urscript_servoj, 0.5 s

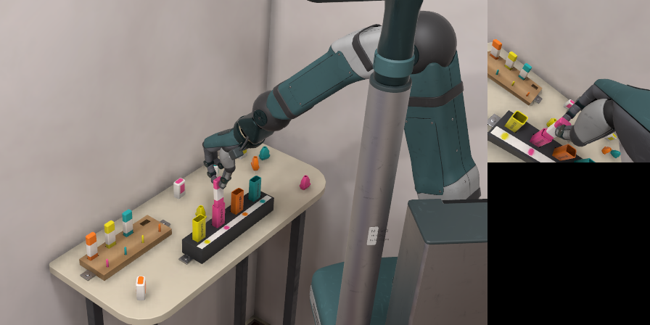R joints -43 11 125 7 3, 407 348 150, -1 3 -100, 76 65 1, 0, tips 15 35 124, 16 58 126, 7 43 69. Torso joints 574. Base. Camera -905 455 1083, 82 -10 -56, -10 -99 3
servoj([-0.7529, 0.1881, 2.1801, 0.1156, 0.0539])
rq_move(254)
set_thumb([0.015, 0.035, 0.124])
set_index([0.016, 0.058, 0.126])
set_middle([0.007, 0.043, 0.069])
set_torso([0.574])
set_base([0.000, 0.000, 0.0000])

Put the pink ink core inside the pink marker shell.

servoj([-0.7470, 0.2515, 2.2019, 0.0295, 0.0491])
rq_move(255)
set_thumb([0.016, 0.039, 0.123])
set_index([0.017, 0.053, 0.125])
set_middle([0.006, 0.043, 0.069])
set_base([0.000, 0.000, 0.0002])
